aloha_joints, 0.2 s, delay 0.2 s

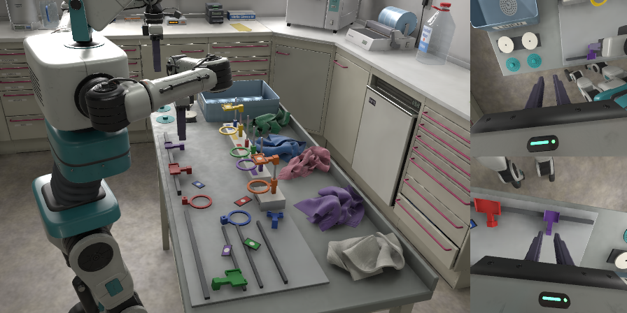R joints 94 -6 -101 83 -85 79 -74, 387 103 69, 0 0 -100, 31 95 0, 29. L joints 124 66 -104 109 -71 102 25, 400 329 255, 0 0 -100, -31 -95 0, 24. Torso joints 403. Base. Camera -183 -1126 738, 48 73 -49, 85 -53 3
[2.167, 1.145, -1.814, 1.895, -1.246, 1.780, 0.439, 0.19, 1.641, -0.100, -1.771, 1.453, -1.479, 1.372, -1.293, 0.23, 0.403, 0.000, 0.000, 0.000]

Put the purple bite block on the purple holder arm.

[2.167, 1.145, -1.814, 1.896, -1.247, 1.780, 0.439, 0.19, 1.605, -0.102, -1.799, 1.448, -1.510, 1.335, -1.291, 0.23, 0.403, 0.000, 0.000, 0.000]
